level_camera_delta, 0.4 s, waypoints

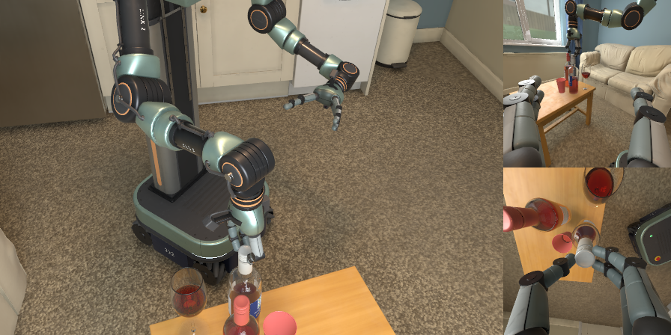R 3 751 560, 0 100 1, -47 0 88, 22, tips 0 -24 145, 12 15 146, -12 14 146. L 182 757 1028, -52 -1 -85, -85 0 52, 126, tips 0 75 145, 12 -74 147, -12 -74 147. Camera 1543, 1 68 73, 100 -2 0

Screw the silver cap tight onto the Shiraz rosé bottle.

R500500499500500500485t500516494i500485495m500487495 L500500501
